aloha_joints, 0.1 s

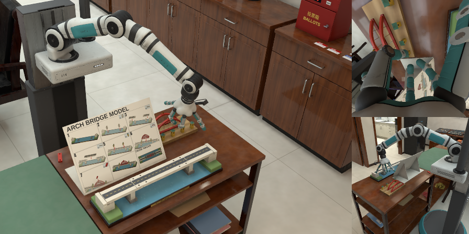R joints -27 61 61 7 72 94, 610 313 148, -27 0 -96, 33 -94 -9, 29, tips 0 -21 145, 112 -36 130, 13 18 145, -13 19 145, -111 -36 131. Torso joints 767. Base. Camera 1838 -692 1310, -64 51 -58, 59 80 5
[-0.468, 1.059, 1.072, 0.125, 1.258, 1.640, 0.18, 0.000, -0.021, 0.145, 0.112, -0.036, 0.130, 0.013, 0.018, 0.145, -0.013, 0.019, 0.145, -0.111, -0.036, 0.131, 0.767, 0.000, 0.000, 0.000]

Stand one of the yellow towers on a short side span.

[-0.495, 1.040, 1.204, 0.169, 1.196, 1.902, 0.20, 0.000, -0.024, 0.146, 0.113, -0.036, 0.129, 0.014, 0.020, 0.147, -0.014, 0.020, 0.147, -0.113, -0.036, 0.129, 0.767, 0.000, 0.000, 0.000]
